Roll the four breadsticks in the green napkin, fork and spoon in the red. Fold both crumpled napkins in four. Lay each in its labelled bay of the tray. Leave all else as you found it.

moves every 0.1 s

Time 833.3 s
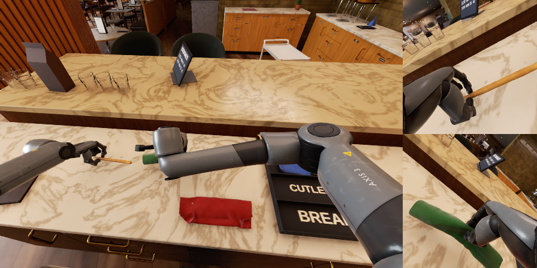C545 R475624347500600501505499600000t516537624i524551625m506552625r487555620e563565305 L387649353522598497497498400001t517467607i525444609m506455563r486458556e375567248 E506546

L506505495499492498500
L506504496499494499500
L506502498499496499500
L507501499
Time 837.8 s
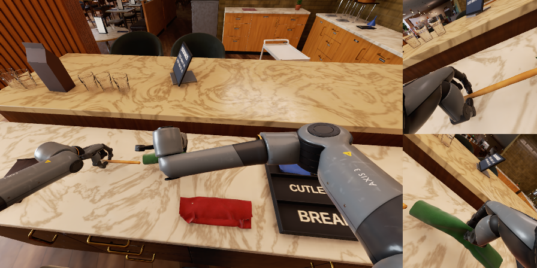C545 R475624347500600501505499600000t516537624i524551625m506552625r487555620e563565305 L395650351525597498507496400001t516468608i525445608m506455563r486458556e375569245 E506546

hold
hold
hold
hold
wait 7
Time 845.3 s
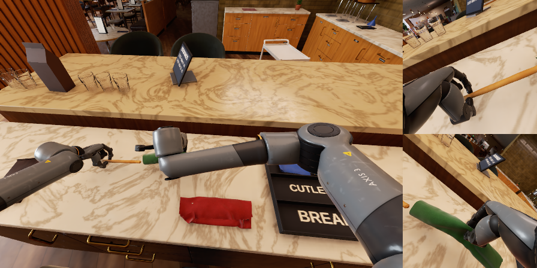C545 R475624347500600501505499600000t516537624i524551625m506552625r487555620e563565305 L395650351525597498507496400001t517467607i525444609m506455563r486458556e375569245 E506546

hold
hold
hold
hold
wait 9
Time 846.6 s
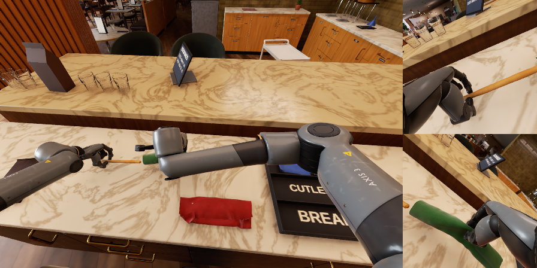C545 R475624347500600501505499600000t516537624i524551625m506552625r487555620e563565305 L395650351525597498507496400001t517467607i525444609m506455563r486458556e375569245 E506546

hold
Lt502496499i500506496
hold
hold
hold
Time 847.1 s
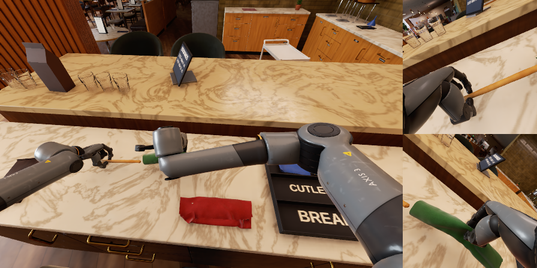C545 R475624347500600501505499600000t516537624i524551625m506552625r487555620e563565305 L395650351525597498507496400001t517468608i525444608m506455563r486458556e375569245 E506546

hold
hold
hold
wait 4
Lt502495498i500504498
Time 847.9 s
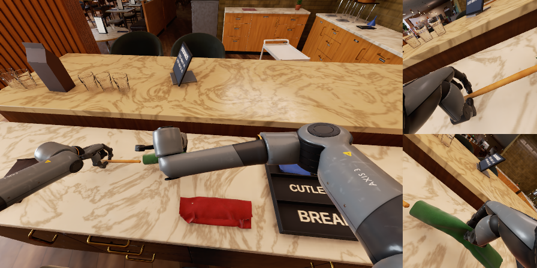C545 R475624347500600501505499600000t516537624i524551625m506552625r487555620e563565305 L395650351525597498507496400001t517468608i525444608m506455563r486458556e375569245 E506546

hold
L501499501
L502498501
L503498502
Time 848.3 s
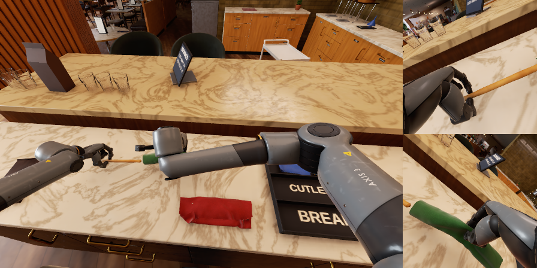C545 R475624347500600501505499600000t516537624i524551625m506552625r487555620e563565305 L396650352525597498507496400001t517468608i525444608m506455563r486458556e375569245 E506546

L504498502
L505498502
L505497501
L506497500
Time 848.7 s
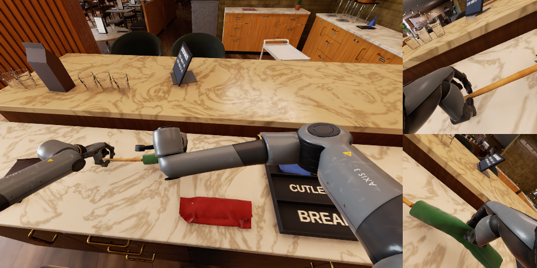C545 R475624347500600501505499600000t516537624i524551625m506552625r487555620e563565305 L397649352525597498507496400001t517468608i525444608m506455563r486458556e375570245 E506546

L506498499
L507498499
L507498499
L507498499
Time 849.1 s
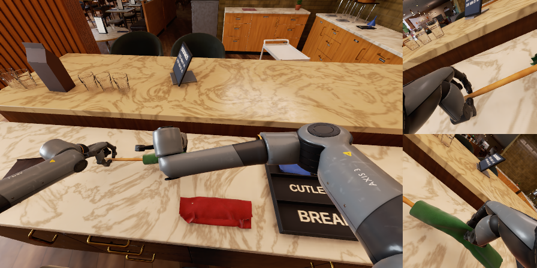C545 R475624347500600501505499600000t516537624i524551625m506552625r487555620e563565305 L400648352525597498507496400001t517468608i525444608m506455563r486458556e376570245 E506546

L507498499
L508498499
L508498499
L508499499
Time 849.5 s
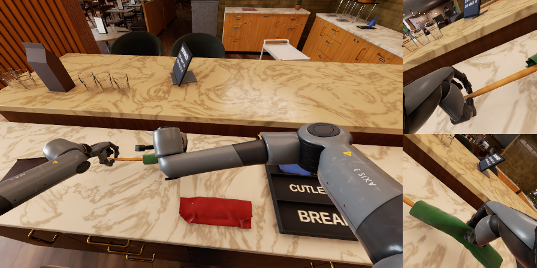C545 R475624347500600501505499600000t516537624i524551625m506552625r487555620e563565305 L403647352525597498507496400001t517468608i525444608m506455563r486458556e376571245 E506546

L509499499
L509498499
L509498499
L509499499
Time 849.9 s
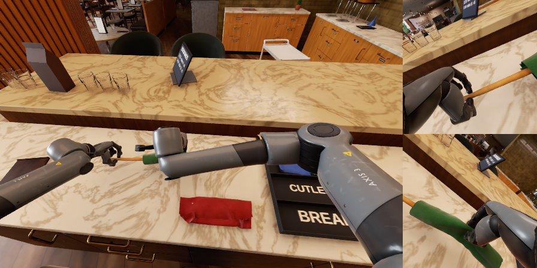C545 R475624347500600501505499600000t516537624i524551625m506552625r487555620e563565305 L407646352525597498507496400001t517468608i525444608m506455563r486458556e376572244 E506546

L509500499
L507499500
L504499500
hold
